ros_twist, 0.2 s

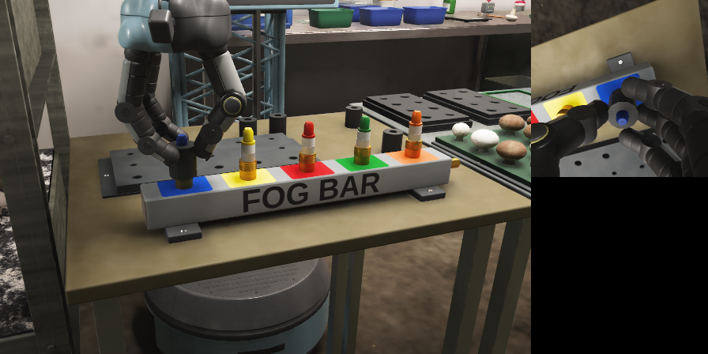R 833 -240 107, 0 0 -100, -31 -95 0, 26, tips 0 -22 175, 30 10 174, 0 27 178, -30 11 174. Camera 1384 -300 293, -89 25 -39, 27 96 0

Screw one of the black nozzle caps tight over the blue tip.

twist: {linear: {x: 0.000, y: -0.001, z: -0.005}, angular: {x: 0.01, y: -0.01, z: -1.81}}
gripper: {position: 0.011}
thumb: {thumb_x: 0.000, thumb_y: 0.000, thumb_z: 0.000}
index: {index_x: 0.000, index_y: 0.000, index_z: 0.000}
middle: {middle_x: 0.000, middle_y: 0.000, middle_z: 0.000}
ring: {ring_x: 0.000, ring_y: 0.000, ring_z: 0.000}
